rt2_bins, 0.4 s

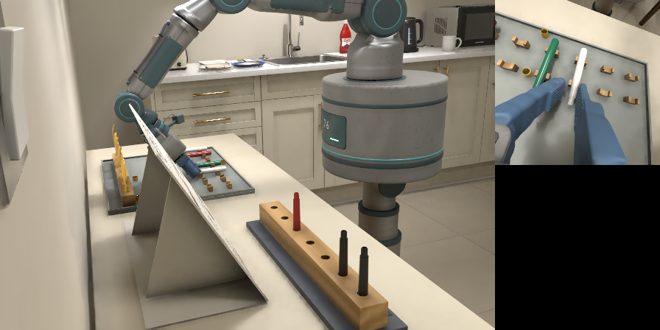R 553 -52 29, -61 1 -79, 0 100 1, 22. Base. Camera 785 1216 444, -28 -91 -30, -95 30 -4

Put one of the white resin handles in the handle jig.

0 127 128 128 128 128 128 248 128 128 128
